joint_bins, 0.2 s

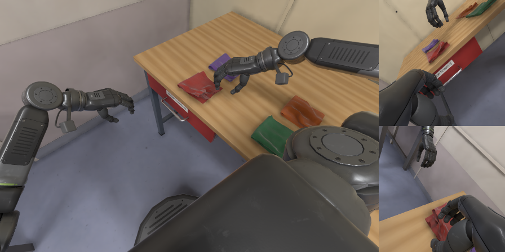R joints 70 107 -80 119 125 -37 -50, 350 -400 900, 13 12 -98, 75 64 18, 41, tips 14 19 124, 21 75 125, 4 75 126, -13 76 122, -28 78 109. L joints 55 14 -48 81 81 -71 -47, 490 -54 830, -1 -23 -97, 2 97 -23, 46, tips 15 -17 124, 21 -77 125, 4 -77 125, -13 -78 122, -28 -80 110. Torso joints 241. Base. Head -34 54. Camera 93 -43 1314, 41 -33 -85, -56 -83 5

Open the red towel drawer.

124 133 136 132 134 129 125 109 128 128 128 128 128 128 128 128 128 128 128 128 128 128 128 129 127 134 136 123 123 133 121 128 128 128 128 128 128 128 128 128 128 128 128 128 128 128 114 128 128 128 128 128
